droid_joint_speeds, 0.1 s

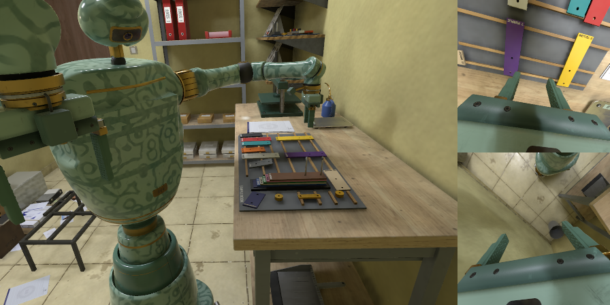R joints 134 67 -100 113 164 -135 99, 386 -334 283, 0 0 -100, 0 100 0, 110. L joints 111 82 -101 81 129 -114 70, 422 578 133, -1 0 -100, -54 84 0, 54. Torso joints 335. Base. Camera 753 -461 463, -53 75 -40, 82 56 -5

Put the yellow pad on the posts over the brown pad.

[0.00, 0.00, 0.00, 0.00, 0.00, 0.00, 0.00, 0.00, -0.22, 0.18, 0.04, -0.47, -0.17, 0.25, -0.77, 0.51, 0.000, 0.000, 0.000, 0.00]
